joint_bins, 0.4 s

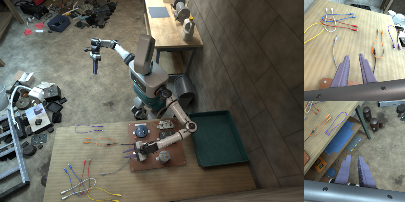R joints 147 104 -107 124 -70 94 -145, 354 -364 270, 45 36 -82, 1 -91 -40, 20. L joints 84 86 -84 101 -67 45 -9, 544 372 166, 61 -45 -65, -35 -89 29, 26. Torso joints 376. Base. Camera 625 666 1411, -37 -37 -86, -77 63 6

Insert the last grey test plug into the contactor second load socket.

128 128 128 128 128 128 128 40 117 86 109 80 137 87 79 52 128 128 128 128
